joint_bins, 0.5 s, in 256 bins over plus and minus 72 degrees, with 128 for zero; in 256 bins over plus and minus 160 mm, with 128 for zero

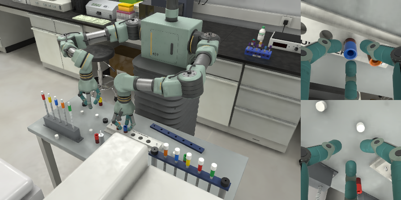R joints 80 46 -81 114 -134 116 108, 453 -215 100, 0 0 -100, -18 98 0, 32, tips 0 -24 146, 21 12 146, -20 12 146. L joints 89 14 -100 98 -122 95 15, 467 4 60, 1 -2 -100, 76 -65 2, 31, tips 0 24 147, 21 -12 146, -20 -12 146. Torso joints 337. Base. Camera 1181 557 831, -71 -42 -57, -51 86 1

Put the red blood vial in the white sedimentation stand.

131 100 124 92 129 124 113 57 128 128 128 128 128 128 128 128 128 138 152 131 142 134 135 114 56 128 128 128 128 128 128 128 128 128 129 128 128 128
